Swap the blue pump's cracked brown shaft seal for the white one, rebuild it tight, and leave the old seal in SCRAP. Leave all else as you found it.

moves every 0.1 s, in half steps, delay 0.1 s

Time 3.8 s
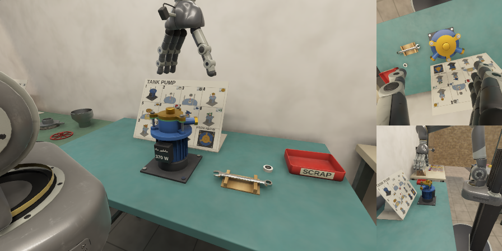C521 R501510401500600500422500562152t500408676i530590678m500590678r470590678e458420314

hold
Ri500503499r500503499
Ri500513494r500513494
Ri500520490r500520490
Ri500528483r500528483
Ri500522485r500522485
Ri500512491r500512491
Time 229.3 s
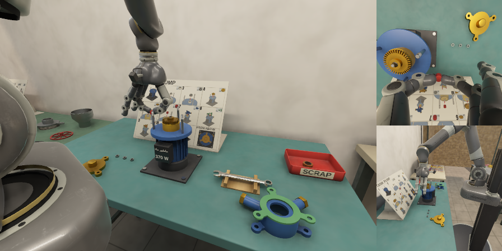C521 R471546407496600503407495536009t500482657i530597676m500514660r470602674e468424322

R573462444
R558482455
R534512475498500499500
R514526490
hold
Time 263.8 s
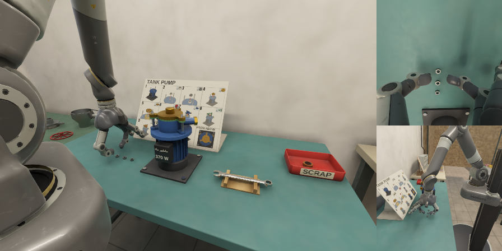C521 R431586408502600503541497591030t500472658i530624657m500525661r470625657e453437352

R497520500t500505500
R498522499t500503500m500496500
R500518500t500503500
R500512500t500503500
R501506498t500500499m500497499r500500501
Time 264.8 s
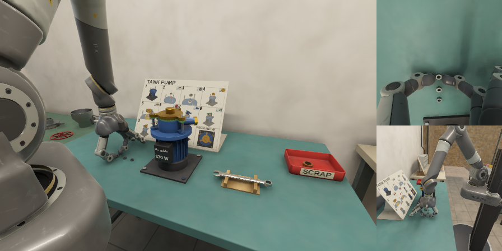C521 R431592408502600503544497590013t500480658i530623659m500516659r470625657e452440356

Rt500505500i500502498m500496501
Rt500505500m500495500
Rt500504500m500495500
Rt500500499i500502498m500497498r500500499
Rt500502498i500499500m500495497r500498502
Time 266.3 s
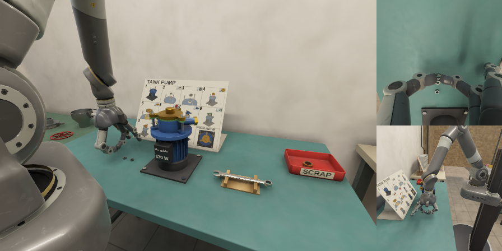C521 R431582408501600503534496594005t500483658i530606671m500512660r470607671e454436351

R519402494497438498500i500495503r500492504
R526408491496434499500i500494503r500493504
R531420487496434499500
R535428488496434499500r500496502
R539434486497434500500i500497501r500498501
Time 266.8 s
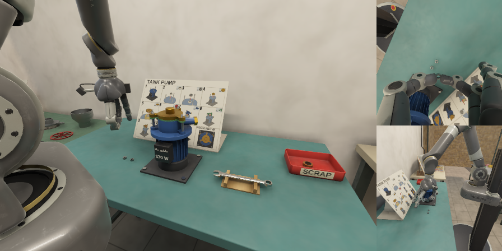C521 R439556405501600503468498595005t500483658i530599675m500512660r470597676e461425329

R543438484497434500500
R547444482496434499500i500497501r500499500
R549452483496434499500
R551456482498436499500
R555458480498438499500
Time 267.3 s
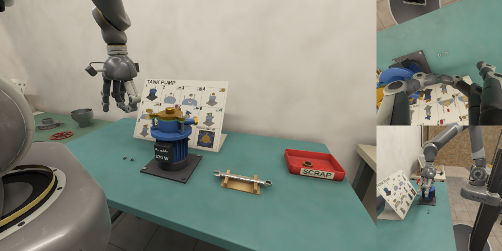C521 R450542401500600501421499562005t500483658i530595676m500512660r470595676e461421318

R558464477497438500500
R559468478497436500500
R563472476497436500500
R567476474498438499500
R572480474498438499500
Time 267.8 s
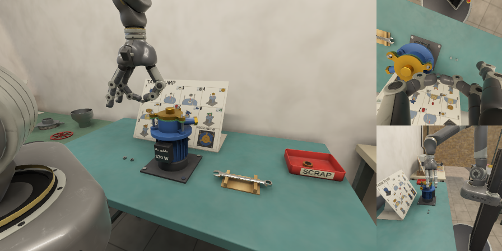C521 R467533394499600500400499505005t500483658i530595676m500512660r470595676e457418308

R579484470497438500500
R583490468499438502500
R587502466500440500500
R587512466500446500500
R566526475500460500500
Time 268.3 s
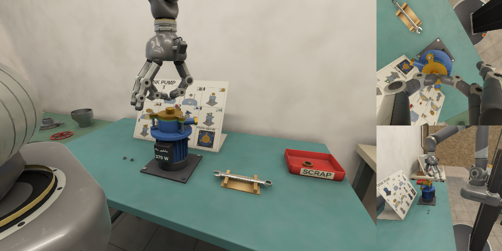C521 R490530385498600499415498448005t500483658i530595676m500512660r470595676e457418304

R535536488498478499500
R511526495498492499500
hold
hold
hold
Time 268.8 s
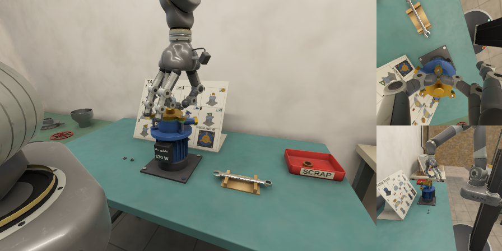C521 R497536383498600499423498436005t500483658i530595676m500512660r470595676e463419305

hold
hold
hold
R500510500
R502518501
R503520500
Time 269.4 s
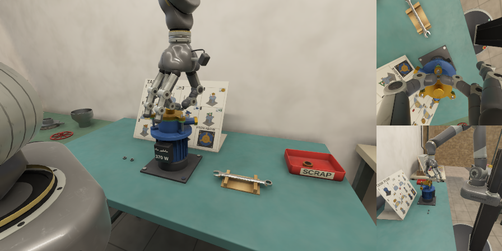C521 R497538383498600498423498436005t500483658i530595676m500512660r470595676e464419305

R501516498
R498514499
R500512500
hold
hold
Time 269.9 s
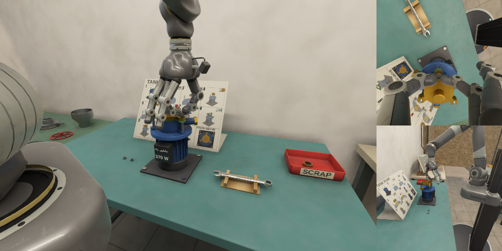C521 R497541383498600499423498436005t500483658i530595676m500512661r470595676e467420306

hold
Rt500504498m500495498
Rt500499500m500499500
Rt500498500m500501500
Rt500497500m500503500
R500502500503500502500t500496500m500504500
R500502500508500506500t500498500m500504500
R503500500510500507500i500511494m500503500r500511494e505498486
R504502498507500507500i500519489r500517491e520502482
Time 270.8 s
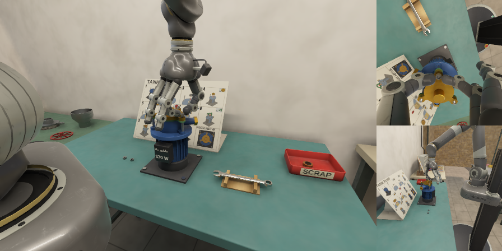C521 R497542383495600502423498436012t500480658i530595676m500516661r470595676e466420306

R504504498507500507500t500501500i500520488r500517490e530506477
R501502498510500507500i500518488r500516489e535506468
R501500498513500509500r500513490e542508461
R501500498515500513500i500508494r500510492e550514452
R503502500517500514500r500506495e556518449
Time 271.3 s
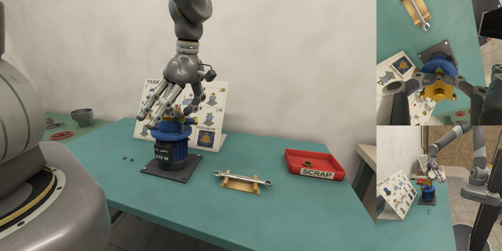C521 R497542383488599512423498436013t500481658i530621660m500517661r470620661e474421298

R503500500513500509500i500502498e539514462
hold
Ri500502498r500501499
hold
Rt500502500i500503497m500498500
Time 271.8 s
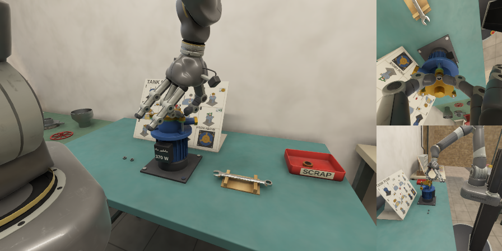C521 R498542383482597519423498436013t500481658i530622659m500517661r470624657e482424290

Rt500505500m500494500
Re512506494
Rt500505500m500499500
R501502498500502500500t500501499i500503497m500497498e516508491
R500502500498516503500t500502497i500500499m500493495r500495504e519508491
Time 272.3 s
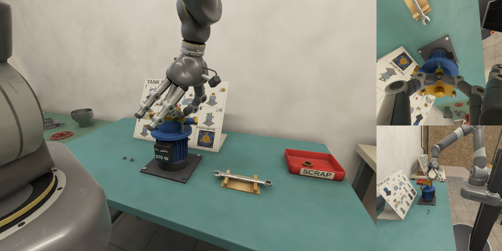C521 R498542383482597519423499436007t500484659i530621660m500515662r470624657e484424289

R500502500493538507500t500501498i500498501m500493496r500494505e515506493
R500500500488562514500t500502498i500498501r500494505
R499500502484582516500m500494498r500494505
R499502502483594517500i500502498r500494505
R500500503482596519500t500503499i500503498m500493497r500493505
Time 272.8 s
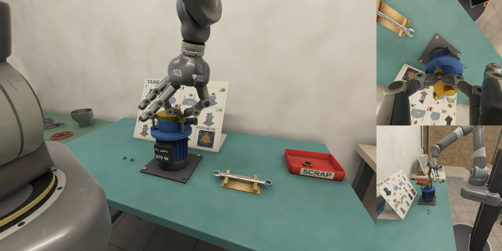C521 R497542383482597519402485487007t500484657i530613667m500514660r470617663e482424290

R500500503482594519500i500502498m500493497r500492505
R500502503483596517500t500504498i500501499m500492496r500492505
R502502501483596517500i500499501m500491496r500492505
R502502501482594519500t500505497i500493504m500491495r500493504
R502502501482594519500i500493505m500490495r500492505
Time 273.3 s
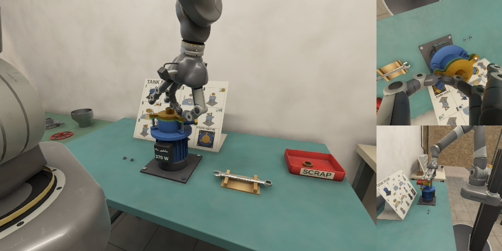C521 R497542383482597519436474573006t500484657i530613666m500513660r470606671e472420298

R502502501483594517500i500494504r500492504
R502502501483596517500t500506497i500494504
R503502500482594519500i500497502m500491496r500496502
R503502500483596520500
R503502500483596517500
